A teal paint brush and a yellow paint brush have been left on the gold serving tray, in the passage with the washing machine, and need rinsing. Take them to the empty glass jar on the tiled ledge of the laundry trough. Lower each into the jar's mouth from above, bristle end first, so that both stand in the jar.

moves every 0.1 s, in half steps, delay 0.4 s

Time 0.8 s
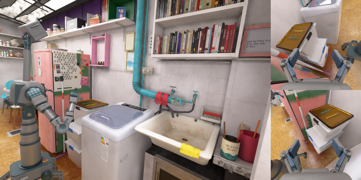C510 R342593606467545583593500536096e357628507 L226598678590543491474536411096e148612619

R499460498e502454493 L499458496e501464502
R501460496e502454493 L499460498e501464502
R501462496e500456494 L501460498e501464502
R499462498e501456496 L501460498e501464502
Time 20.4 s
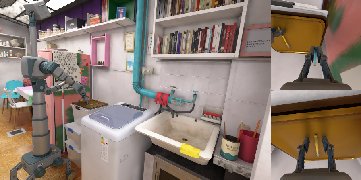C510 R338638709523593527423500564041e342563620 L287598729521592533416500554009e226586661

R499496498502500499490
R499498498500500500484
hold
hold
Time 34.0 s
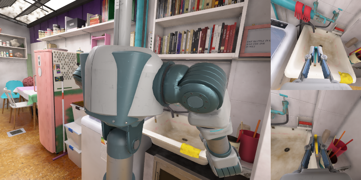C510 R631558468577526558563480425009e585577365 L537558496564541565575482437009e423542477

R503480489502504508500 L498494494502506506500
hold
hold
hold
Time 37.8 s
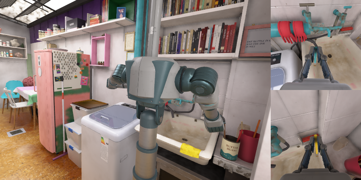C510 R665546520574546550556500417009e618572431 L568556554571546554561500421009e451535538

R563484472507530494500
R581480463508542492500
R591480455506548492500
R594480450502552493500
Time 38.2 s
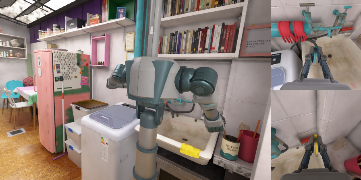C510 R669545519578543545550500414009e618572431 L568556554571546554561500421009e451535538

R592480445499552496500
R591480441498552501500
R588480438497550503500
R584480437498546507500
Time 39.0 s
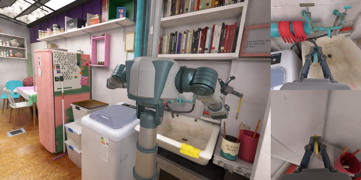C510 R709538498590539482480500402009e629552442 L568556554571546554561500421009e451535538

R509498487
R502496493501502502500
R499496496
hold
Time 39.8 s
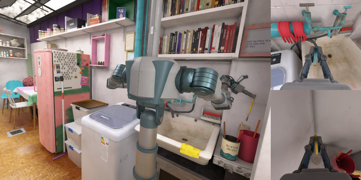C510 R719537490583546468464500407009e632542445 L568556554571546554561500421009e451535538

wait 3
R501508496
R503522495
R505538495
R505552495
R501566496501500498500
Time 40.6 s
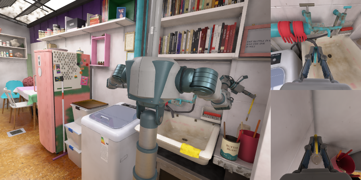C510 R719538490583546468464500407009e632543445 L568556554571546554561500421009e451535538

R497572497
R493576496
R491576498
R494576500
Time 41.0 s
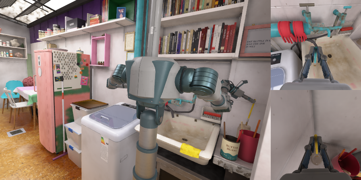C510 R720549490583545468464500407009e631547443 L568556554571546554561500421009e451535538

R493576498
R493570498
R493560498
R495540497
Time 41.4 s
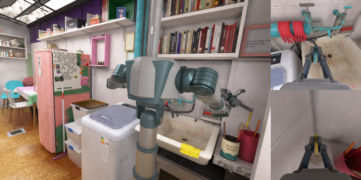C510 R719567490584545468464500407009e628554441 L568556554571546554561500421009e451535538

R495524497
R497510497
hold
hold
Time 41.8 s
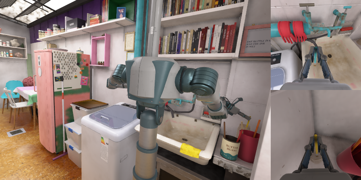C510 R718581490584545468464500407009e626556441 L568556554571546554561500421009e451535538

hold
hold
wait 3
R496498495
R496502495
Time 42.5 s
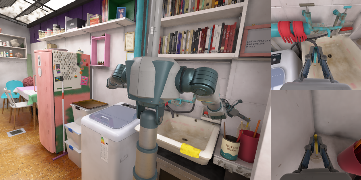C510 R718583490583545468464500407009e626556441 L568556554571546554561500421009e451535538

R499506496
R499506496
R497506497
R497508497
R497506497
R499506496
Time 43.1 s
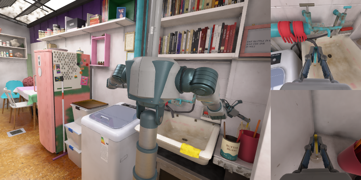C510 R718584490583545468464501407009e626556441 L568556554571546554561500421009e451535538

R499496496
hold
hold
hold
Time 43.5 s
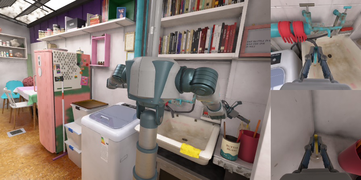C510 R718586490584545468464500407009e626556442 L568556554571546554561500421009e451535538

hold
hold
R498496494500500500514
hold
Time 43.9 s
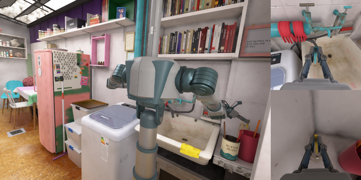C510 R718586490583545468464500407009e626556442 L568556554571546554561500421009e451535538

hold
hold
R493490498
R484476502498498501500
R465464510496496499505
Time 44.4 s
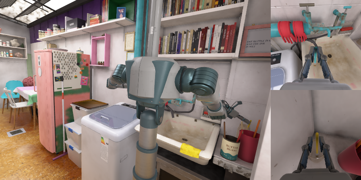C510 R718586490583545468464500407023e626556441 L568556554571546554561500421009e451535538

R437460518489490499500
R411470523485482498507
R398486521483474499500
R394502515483466499500
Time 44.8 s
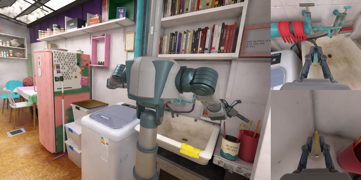C510 R714581492584544469466499406023e624559440 L568556554571546554561500421009e451535538

R393512510485462500500
R392518501488458501505
R391522496488452503500
R389524490490446503500
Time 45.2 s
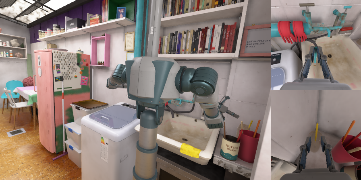C510 R692578497589541482485488402030e617572432 L568556554571546554561500421009e451535538

R388524486493444504500
R386524480493442506504
R385524476496440507500
R387522474496440507503
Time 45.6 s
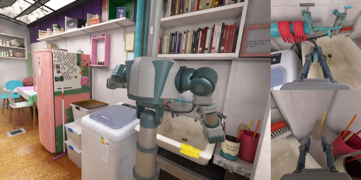C510 R668583497590542512522480405035e610585414 L568556554571546554561500421009e451535538

R386520472496440509500
R385520468496440509500
R385518462497438511500e523472404
R384516458498438513500
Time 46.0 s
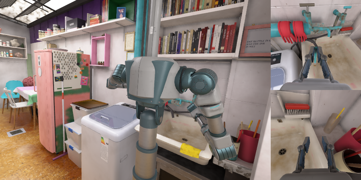C510 R642589492575547547562478425042e609588390 L568556554571546554561500421009e451535538

R386514456498440513500
R386514451498440515503
R387512447499440517500
R395510445499444517500e548434449
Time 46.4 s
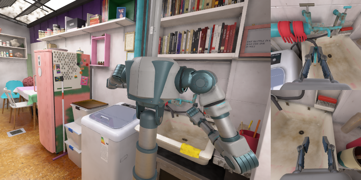C510 R617593485543553573590482460042e614583369 L568556554571546554561500421009e451536538

R411506448498450515500e542442465
R432502457498460513500
R454502469499474511500
R472500483500484506500
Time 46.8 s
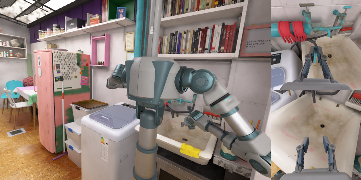C510 R593596473503557582600492502045e623570355 L568556554571546554561500421009e451535538

R487498491
hold
hold
R499500498500498500500
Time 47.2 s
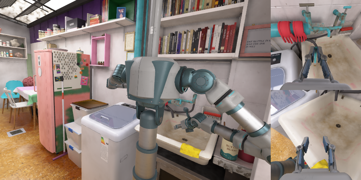C510 R582597467482557580597500523045e629563352 L568556554571546554561500421009e451536538

hold
hold
hold
hold
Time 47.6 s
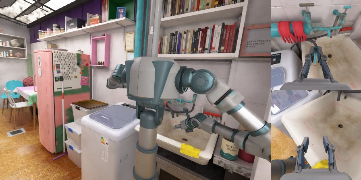C510 R581597466480557579597500524045e629562352 L568556554571546554561500421009e451536538

R500498500
hold
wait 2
B500497494
B499490481
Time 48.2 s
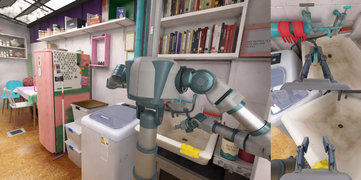C510 R581597467480558579597500524045e630562353 L568556554571546554561500421009e451536538

B498481467
B498473453
B497466442
B496462435
B496461431
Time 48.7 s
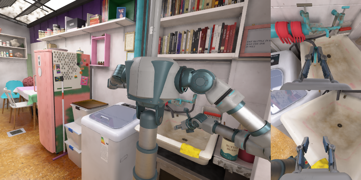C510 R584597463483558580598500521045e629562344 L574557552573546551558499418009e461536539

R498498494 B496462430
B496465434
B497469441
B497474451
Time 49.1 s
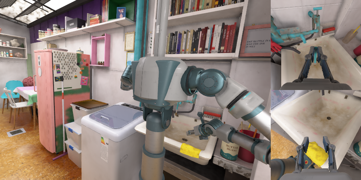C510 R603597440498558582600500502045e624560313 L610557528581546537542500409009e498536537

B498481464
B499489479
hold
hold
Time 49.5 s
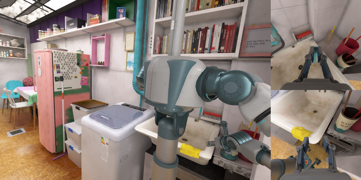C510 R616598412513557581599500483045e612562288 L640556497586546521524500403009e528535530

hold
hold
hold
hold
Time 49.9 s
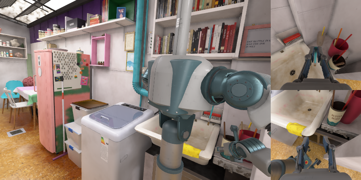C510 R618598405518557580598500478045e609563284 L646556489587546517518500402009e533535529

hold
hold
hold
hold
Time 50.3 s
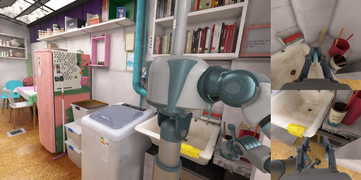C510 R618597407518558580598500478045e610562283 L646556491587546516518500402009e534536528

L516496499500504500500
L537494500498506501500
L563490503496510501500
L585486505496514501500
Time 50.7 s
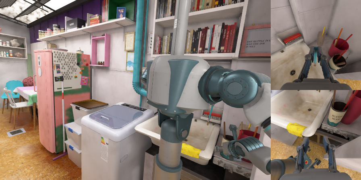C510 R618597406518557580598500478045e610562283 L646556490587546516518500402009e534536528

L596480508498514501500
L598476510500514500500
L600474509500512500500
L600472507500510500500
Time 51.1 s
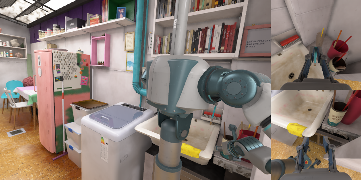C510 R618597406518557580598500478045e610562283 L657555491588547510513498401009e543535527

L599470503500508500500
L599470499502506499500
L597470491
L593470484503500497500
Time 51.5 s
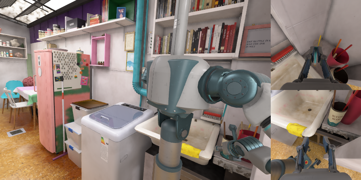C510 R618597406518558580598500478045e609562283 L680551493588548502503498400009e560530522

L578472482503500495500
L561476481
L539484485501498498500
L522488490
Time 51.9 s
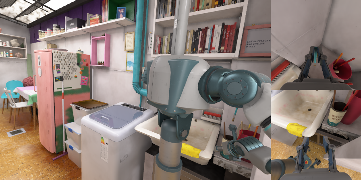C510 R618597406518558580598500478045e609562283 L702546493588548498499499400009e579524511

L507494494
L498496501499500498500
hold
hold
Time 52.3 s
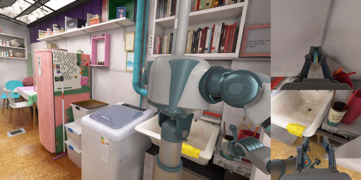C510 R618597406518557580598500478045e609562283 L715542489588547499499500400009e588521502

L496496499
hold
hold
hold
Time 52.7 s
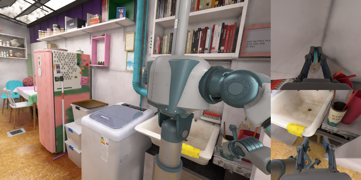C510 R618597406518557580598500478045e609562283 L716542489589546499499500400009e588521502

hold
L494512502
L493530504
L491550507
L490562507
L488572503
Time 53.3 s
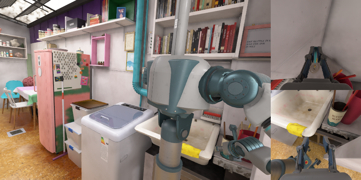C510 R618597406518557580598500478045e609562283 L716543488589546499499500400009e588522502

L490572501
L490572501
L490570501
L489570499
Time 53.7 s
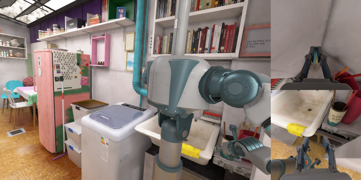C510 R618597406518557580598500478045e609562283 L715557489589546499499500400009e587529502

L489570499
L490566501
L490556501
L490540501
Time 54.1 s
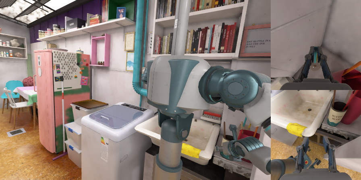C510 R618597406518557580598500478045e609562283 L714573489589546499499500400009e586537499

L492524500
L494508500
hold
hold
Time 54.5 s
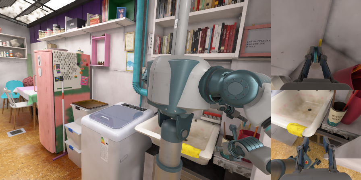C510 R618597406518557580598500478045e609562283 L713586489589546499499500400009e586543496

L496498501
L496502501
L496506499
L496508499
L496506499
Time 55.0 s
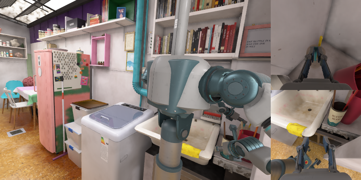C510 R618597406518557580598500478045e609562283 L713588489589546499499500400009e586544496

L496506499
L496508499
L496508499
L496496499
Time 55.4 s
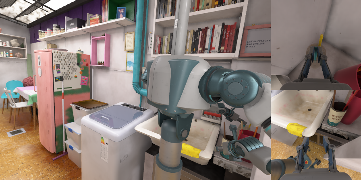C510 R618597406518557580598500478045e609562283 L713590490589546499499500400009e586545495

hold
hold
hold
hold
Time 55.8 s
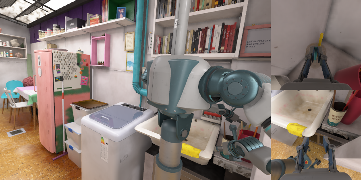C510 R618597406518557580598500478045e609562283 L713591489589545499499500400009e587545494

hold
L496496499500500500514
hold
hold
hold
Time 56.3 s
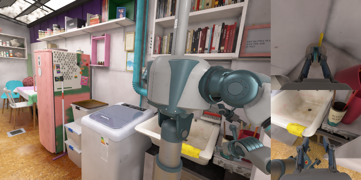C510 R618597406518557580598500478045e609562283 L713591489589546499499500400009e587545494

L496496499500500500507
L491488498
L485474500500500500509
L471456502
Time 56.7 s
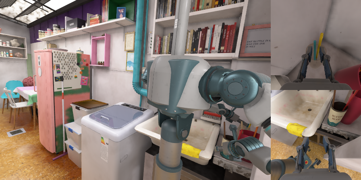C510 R618597406518557580598500478045e609562283 L713591489589546499499500400023e587545494

L458440506500500500509
L442432508
L430430509500502500509
L417434509
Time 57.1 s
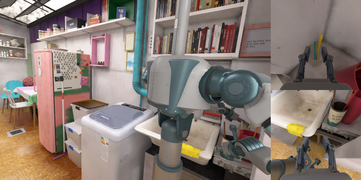C510 R618597406518557580598500478045e609562283 L710586489589546499499500400038e583545498

L412438504
L416448499
L427458494500500500500e447496532
L445470491
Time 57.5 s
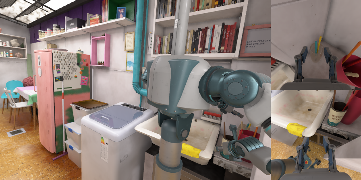C510 R618597406518557580598500478045e609562283 L696572491589546499499500400054e569541512

L464482491500500500500
L480490495
hold
hold
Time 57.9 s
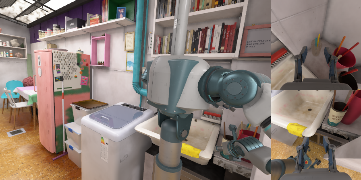C510 R618597406518557580598500478045e610562283 L680563490589546500499500400054e557540520

hold
hold
hold
hold
L500498500
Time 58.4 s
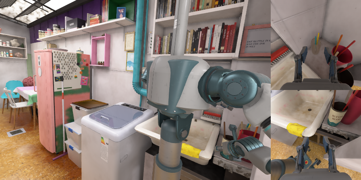C510 R618597406518557580598500478045e610562283 L677562490589546500499500400054e555540521

hold
hold
hold
hold
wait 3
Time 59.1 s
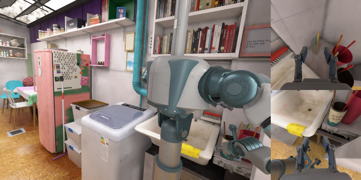C510 R618597406518557580598500478045e610562283 L678562490589546500499500400054e555540521

hold
hold
hold
hold
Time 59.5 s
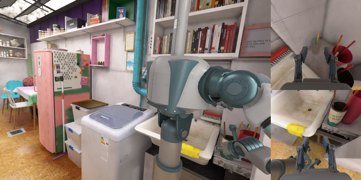C510 R618597406518557580598500478045e610562283 L678562490589546500499500400054e555540521

hold
hold
hold
hold
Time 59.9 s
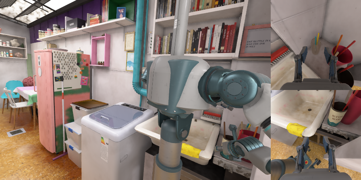C510 R618597406518557580598500478045e610562283 L678562490589546500499500400054e555540521

done
